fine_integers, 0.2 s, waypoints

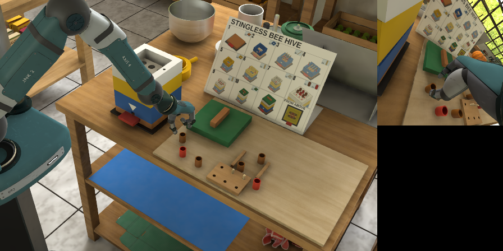R 282 530 70, 2 5 -100, 41 91 5, 24, tips 15 20 125, 15 74 126, 6 44 74. Base. Camera 904 -393 1053, -41 63 -66, 82 57 4
28183,52969,6985,6608,30614,772,2378,1514,1979,12456,1506,7359,12554,616,4354,7441,0,0,0

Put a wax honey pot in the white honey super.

28476,52840,6570,6613,30598,766,2402,1520,1964,12461,1483,7379,12554,666,4397,7418,-1,0,0
